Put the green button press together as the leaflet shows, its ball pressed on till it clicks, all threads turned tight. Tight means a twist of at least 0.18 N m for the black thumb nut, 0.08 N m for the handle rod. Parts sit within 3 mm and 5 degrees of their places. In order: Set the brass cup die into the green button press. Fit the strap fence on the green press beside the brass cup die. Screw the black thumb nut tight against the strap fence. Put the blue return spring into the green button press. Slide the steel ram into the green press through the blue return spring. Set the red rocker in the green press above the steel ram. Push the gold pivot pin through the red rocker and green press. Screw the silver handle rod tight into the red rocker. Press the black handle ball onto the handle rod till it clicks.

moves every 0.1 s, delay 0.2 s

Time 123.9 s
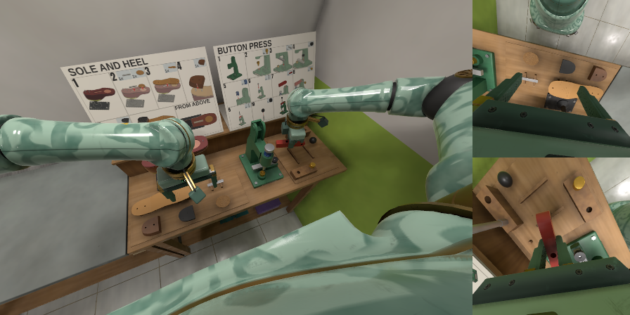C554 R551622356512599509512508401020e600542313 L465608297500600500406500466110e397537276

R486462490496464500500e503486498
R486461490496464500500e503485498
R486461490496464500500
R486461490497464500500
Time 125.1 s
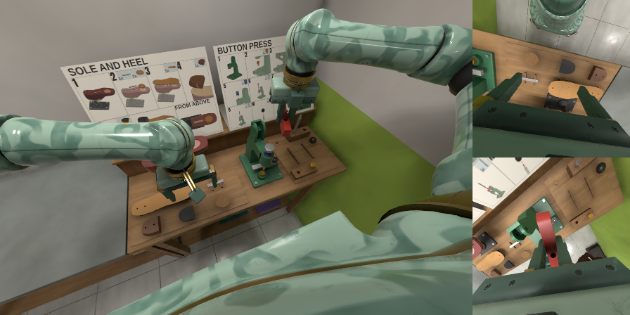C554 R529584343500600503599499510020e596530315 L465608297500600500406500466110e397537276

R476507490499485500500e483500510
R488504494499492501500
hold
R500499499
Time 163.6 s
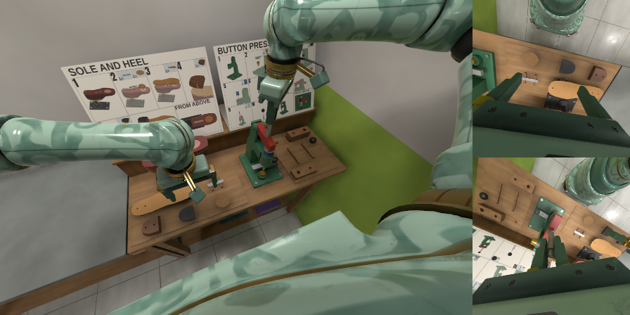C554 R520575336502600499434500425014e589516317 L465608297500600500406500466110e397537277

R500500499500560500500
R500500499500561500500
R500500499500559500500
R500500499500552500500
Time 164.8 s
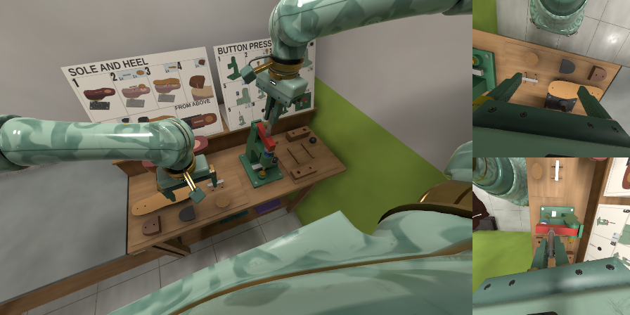C554 R520575336497600499447500585014e587502312 L465608297500600501406500466110e397537276

R500499499500508499500
R500499499500505500500
R501499499500503500500
R501499499500502500500
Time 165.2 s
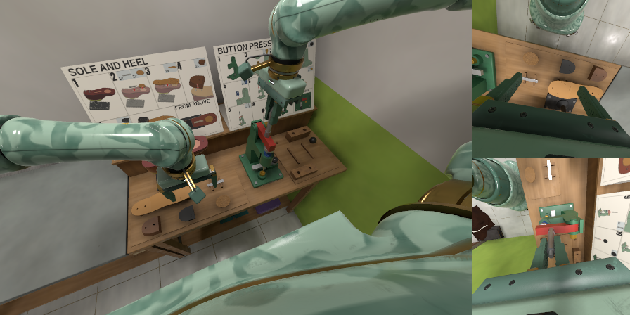C554 R520575336498600499458500591014e587501312 L465608297500600500406500466110e397537276

hold
hold
R501499499500500500510
hold
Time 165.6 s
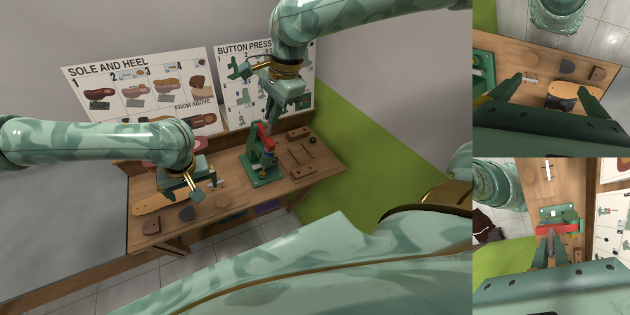C554 R520575336498600499459500591014e587501312 L465608297500600500406500466110e397537276

hold
R500500500
hold
hold
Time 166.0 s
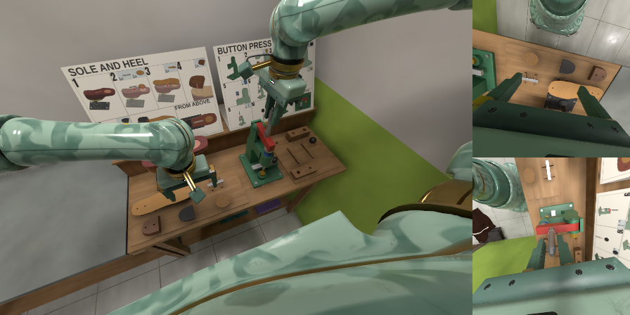C554 R520575336498600499459500591024e587501312 L465608297500600501406500466110e397537276

hold
R511499503
R522501508500499500522
R532510515500496500500
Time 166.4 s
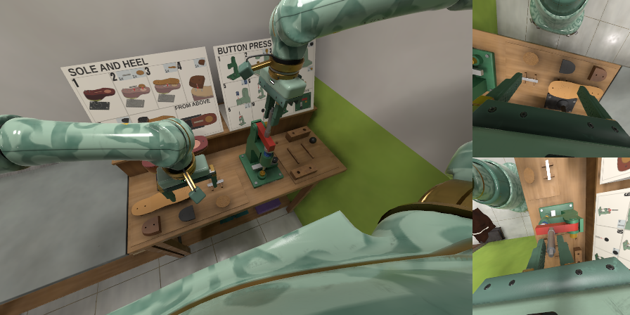C554 R522575336498600499459500591024e588501311 L465608297500600500406500466110e397537276

R538521520500491500500e528531496
R540530524500486499500e528545499
R540535526501484499500e525543497
R540537527501483499500e521539495
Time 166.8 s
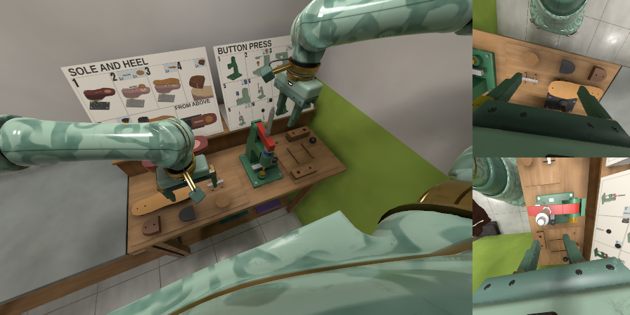C554 R536583344498600499449500586046e599513309 L465608297500600501406500466110e397537276

R540537526501483500500e517534494
R540538526501483499500e511525496
R540538527501482499500
R539537527501482500500
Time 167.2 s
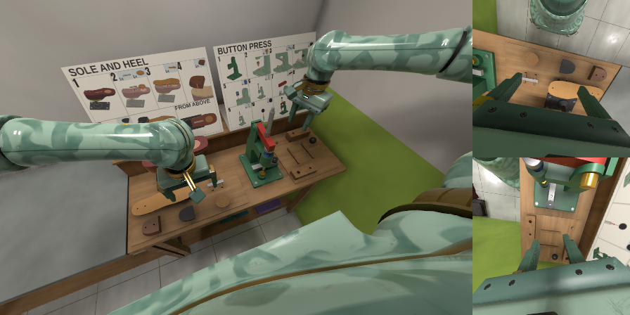C554 R553598355498600499430500571046e605527308 L465608297500600501406500466110e397537276

R539537526501483500500
R539536526502483500500
R539537527502482499500
R539537527502482499500
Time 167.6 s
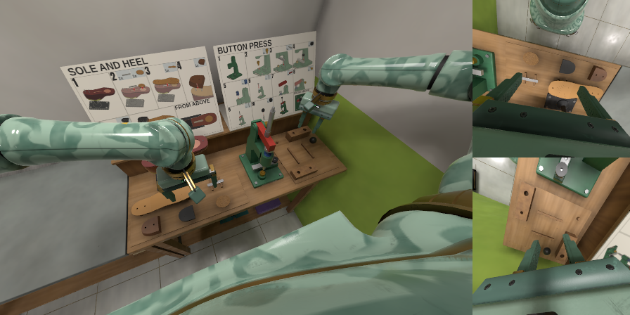C554 R570614365499600499414500551046e606534308 L465608297500600501406500466110e397537276

R538537527501483500500
R535536525501484500500
R530535522502485499500
R519530514502489499500
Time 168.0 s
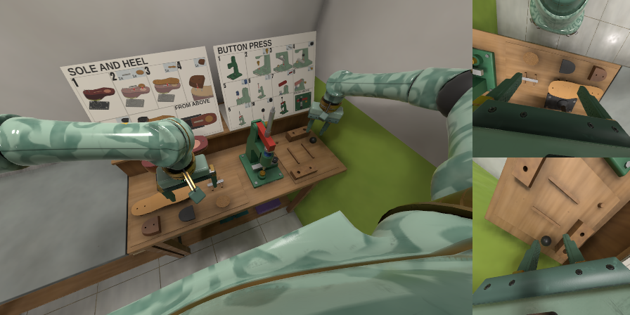C554 R586629376499600499404500529046e600543313 L465608297500600501406500466110e397537276

R508524507502493500500
R501513503
hold
R499500501
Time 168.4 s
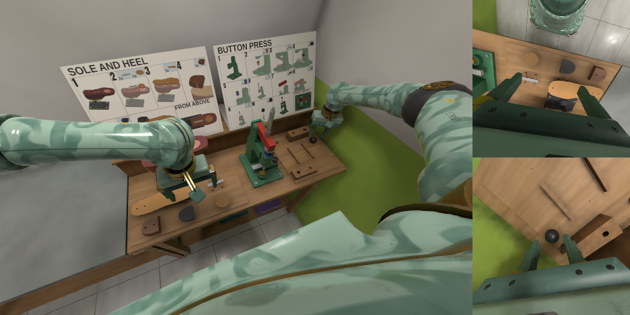C554 R591639380500600500402500518046e595550315 L465608297500600501406500466110e397537276

hold
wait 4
R499499500
hold
hold
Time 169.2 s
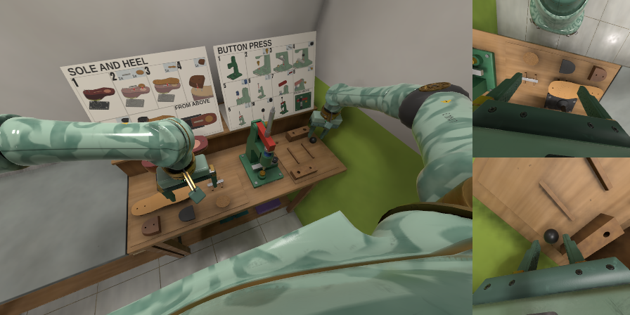C554 R591639380500600501402500518046e594550316 L465608297500600500406500466110e397537276

hold
R500507500500499500500
R500514499
R500517499
R501515500
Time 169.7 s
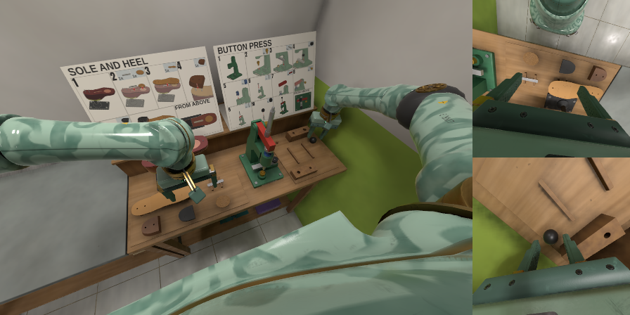C554 R591642380500600501401500517046e593552316 L465608297500600501406500466110e397537276

R500509500
hold
hold
R500499499500500500476
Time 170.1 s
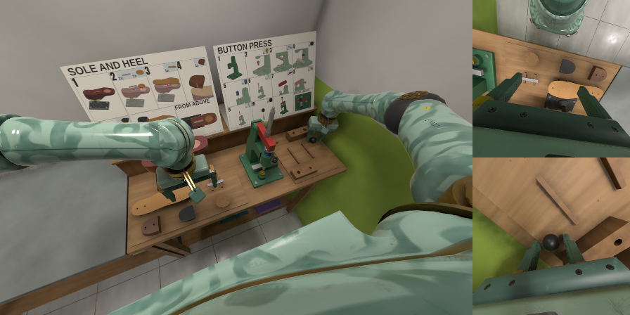C554 R591646380500600501401500517046e591555317 L465608297500600500406500466110e397537276

hold
hold
hold
hold
hold
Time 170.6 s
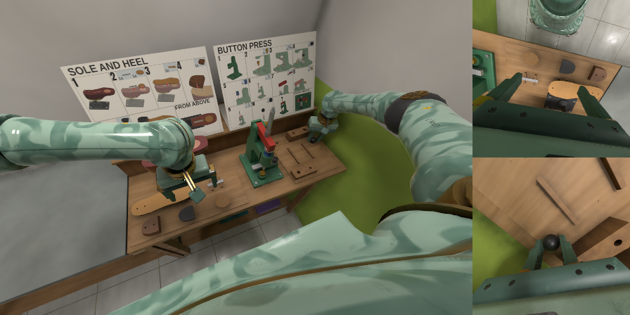C554 R591646380500600501401500517032e591555317 L465608297500600500406500466110e397537276

R499488499e505488499
R496475497
R487462491500499500500
R476457483500497500500
R470453478500496501500
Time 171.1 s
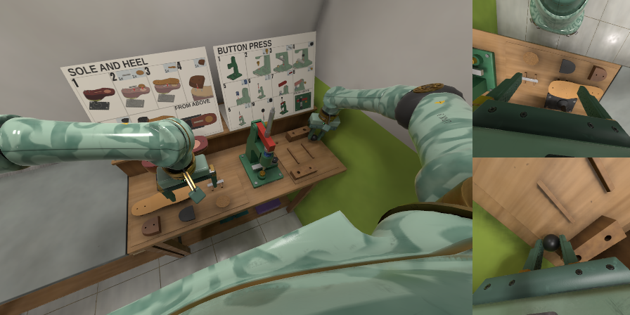C554 R589638379500600501401500516032e596548315 L465608297500600500406500466110e397537276

R467451476499496501500
R466451476499496500500
R466451477499496500500
R466451476498496500500e506481494
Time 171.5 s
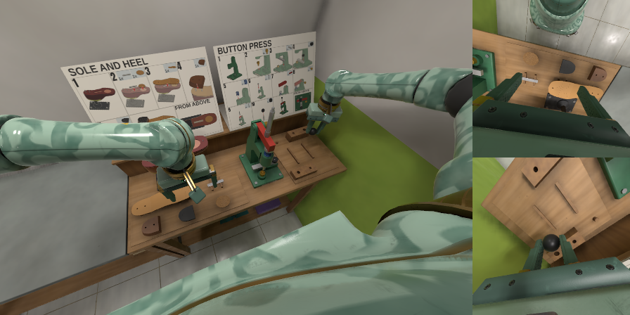C554 R576619370500600502401499511032e606537308 L465608297500600500406500466110e397537276

R467451476498496500500
R467451477499496500500
R466451477499496500500
R466451476499496500500
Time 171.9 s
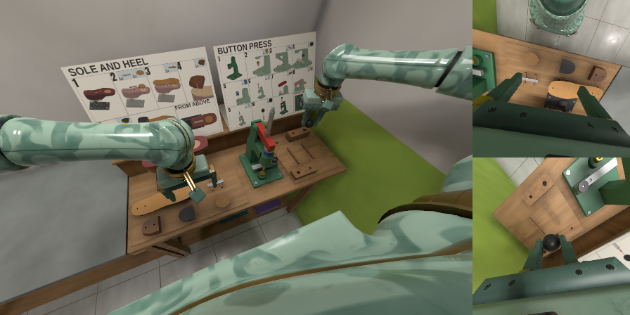C554 R562599360499600501400499505032e608530305 L465608297500600500406500466110e397537276

R466451476499495500500
R466451476499495500500
R465451477499496500500e484471507
R464452476499496500500
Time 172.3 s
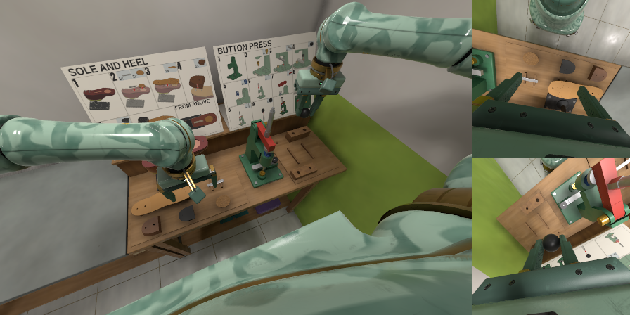C554 R548579351499600501400499499032e606523306 L465608297500600500406500466110e397537276

R462455476499496500500
R459465476499496500500
R457477477499497500500
R462490483499498500500
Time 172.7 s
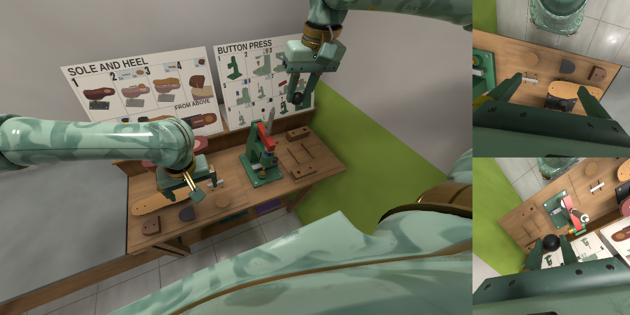C554 R532561341500600500400500494032e597510309 L465608297500600500406500466110e397537277

R472498488
R485501494
R495500497500499501500
hold
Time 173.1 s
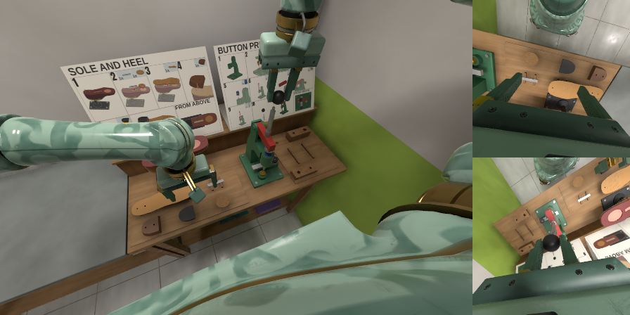C554 R520559336500600500400500492032e589505313 L465608297500600500406500466110e397537276

hold
hold
R499501500
R500503499
R500505499
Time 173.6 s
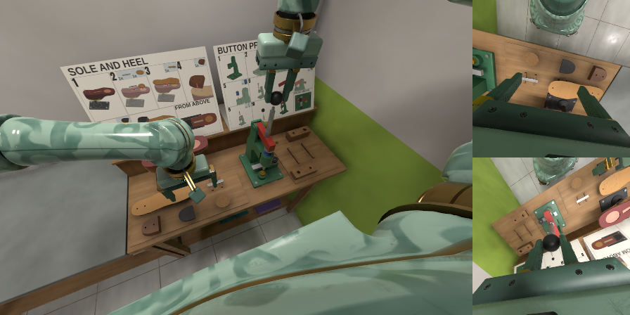C554 R520559336500600500400499491032e589505313 L465608297500600500406500466110e397537276

R500505500
R500505500
R500505499
R500505499
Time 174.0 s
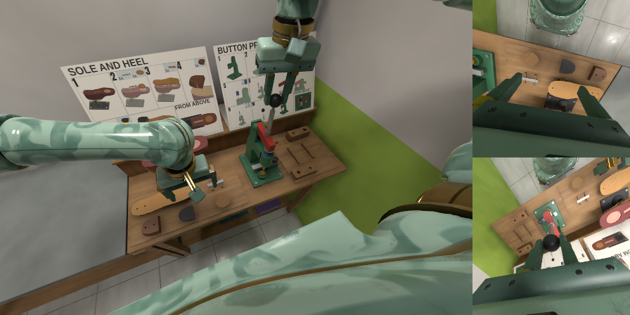C554 R520561336500600500400500491032e589506313 L465608297500600500406500466110e397537276

R500505499
R500505499
R500505499
hold
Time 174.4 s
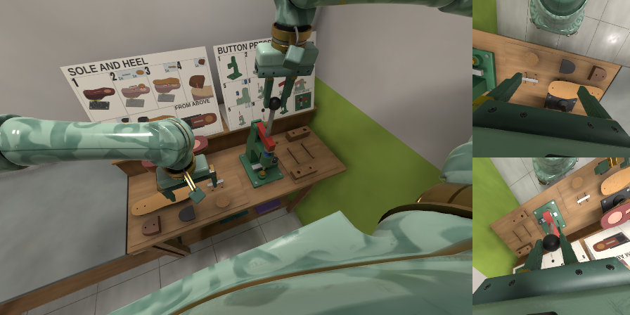C554 R520563336500600500400500491032e589507314 L465608297500600500406500466110e397537276

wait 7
R500502500
R500504500
R500506500
R500507500
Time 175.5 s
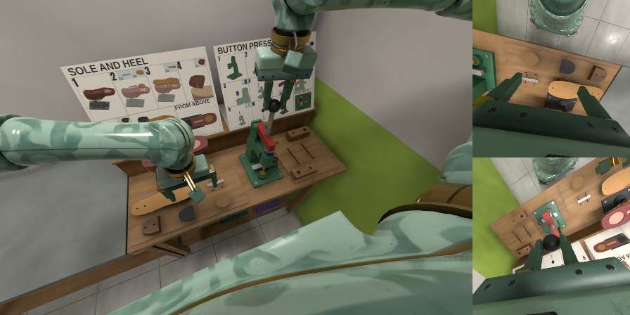C554 R520564336500600500400500491032e589508314 L465608297500600501406500466110e397537277

R501508500
hold
hold
R501504500
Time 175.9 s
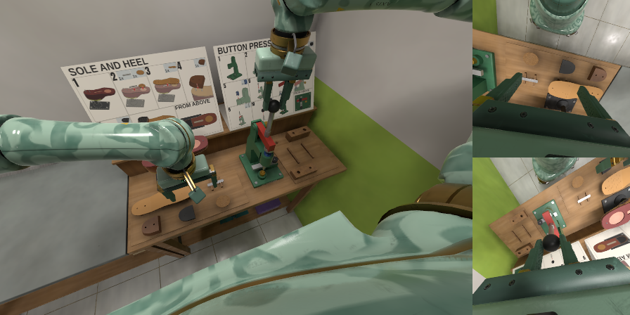C554 R520565336500600500400500491032e589508314 L465608297500600501406500466110e397537277

R501502500
R501500500
R501498500
R501497500
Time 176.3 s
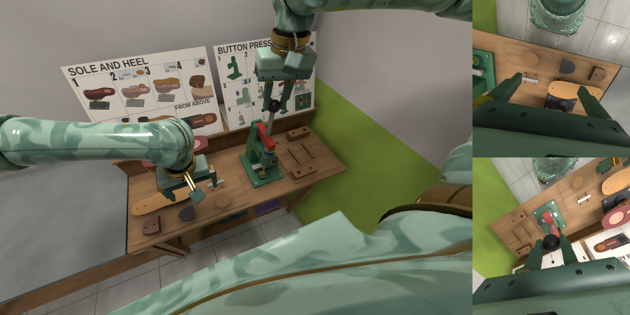C554 R520564336499600500400499491032e589508314 L465608297500600500406500466110e397537276

hold
hold
hold
R500499499500500500500
hold
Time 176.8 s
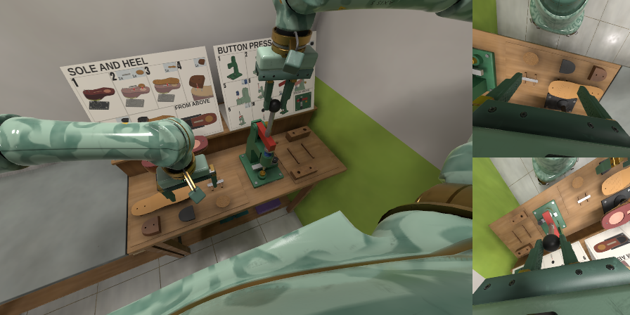C554 R520564336499600499400499491032e589508314 L465608297500600500406500466110e397537276

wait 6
R500499499500500500510
R500499499500500500509
hold
R500500500
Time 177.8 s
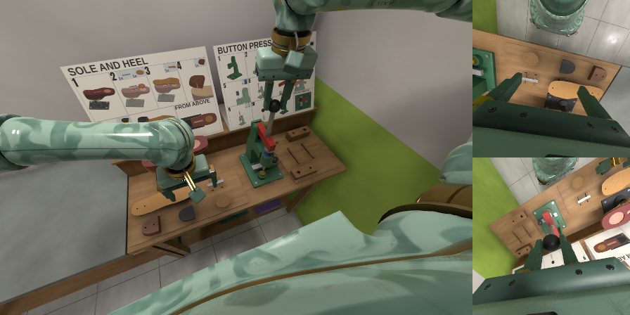C554 R520564336499600499400499491042e590508314 L465608297500600500406500466110e397537276

hold
hold
hold
hold
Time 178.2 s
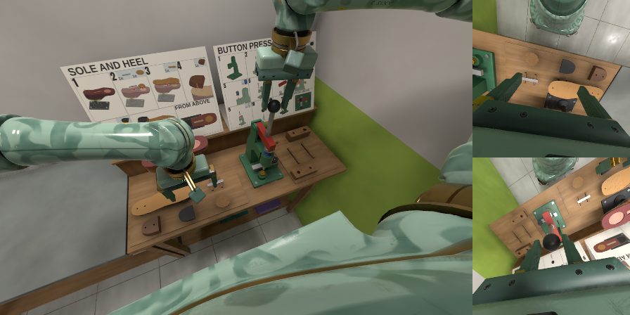C554 R520564336499600499400499491041e589508314 L465608297500600500406500466110e397537276

hold
R501500499
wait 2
R500498499
R500489499
R502480499
R513479497
R526484495
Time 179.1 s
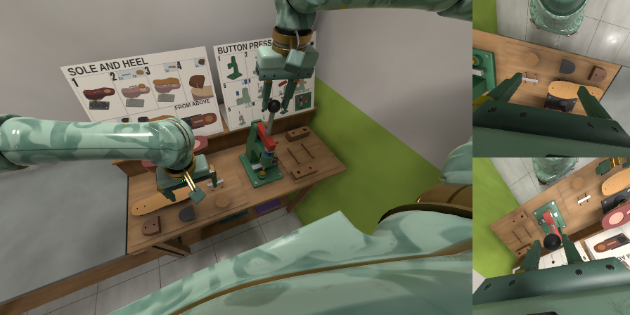C554 R520562335499600499400499491041e590506313 L465608297500600500406500466110e397537276

R540494493500500499500
R548502492
R548505492
R542504492
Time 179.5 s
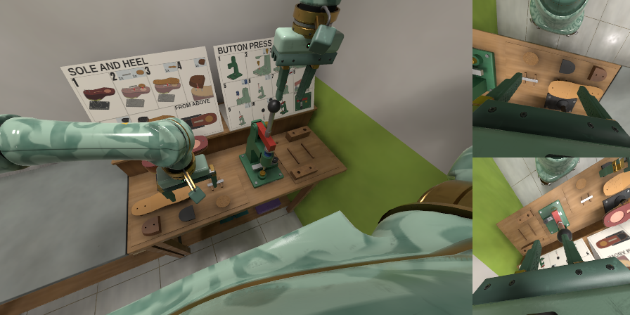C554 R532557333499600500400499491041e602510305 L465608297500600500406500466110e397537276

R532502494
R522499496
R512498498
hold
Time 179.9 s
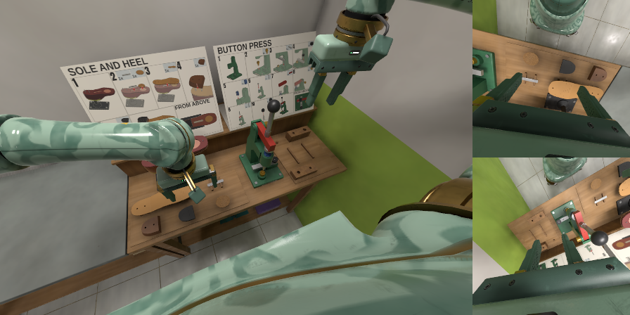C554 R548558331499600500400499491041e612517297 L465608297500600501406500466110e397537276

R501500499
hold
hold
hold
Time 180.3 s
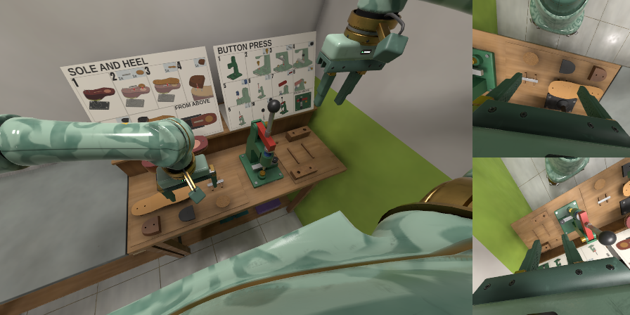C554 R550558330500600499400500491041e613517297 L465608297500600500406500466110e397537276

hold
hold
hold
hold
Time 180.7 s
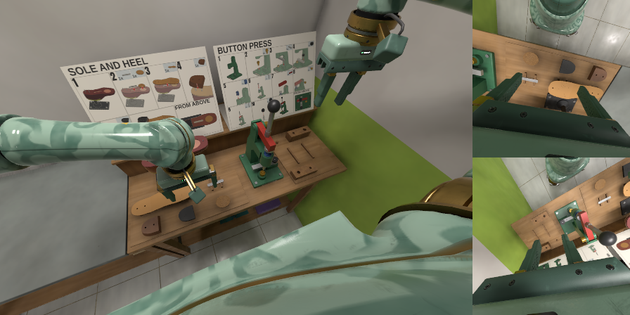C554 R550558330500600499400500491041e612517297 L465608297500600500406500466110e397537276

hold
hold
hold
hold
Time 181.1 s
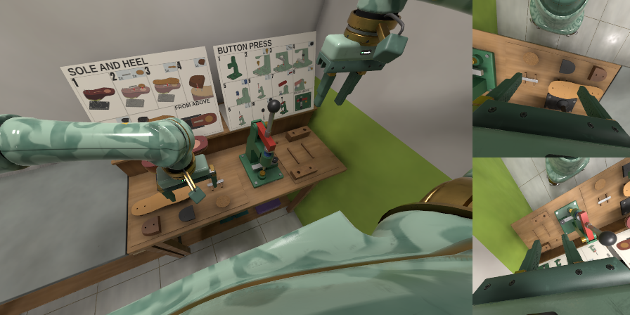C554 R550558330500600499400500491041e612517297 L465608297500600501406500466110e397537276

done
